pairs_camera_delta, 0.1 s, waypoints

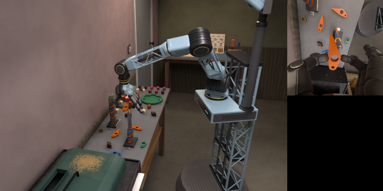R -112 81 1558, 3 90 44, 99 2 -11, 31, tips 0 -30 157, 30 95 176, 0 25 160, -30 103 174. Base. Camera 1017, -2 -90 -43

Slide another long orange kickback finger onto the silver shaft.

position x=+11 y=-2 z=+6 rotation rx=+0.4 ry=+0.1 rz=-0.3 grip=-14 thumb thumb_x=+0 thumb_y=+17 thumb_z=-7 index index_x=+0 index_y=+0 index_z=+0 middle middle_x=+0 middle_y=-28 middle_z=-15 ring ring_x=+0 ring_y=+5 ring_z=-4 | base forward=+0 left=+0 turn_left=+0.0
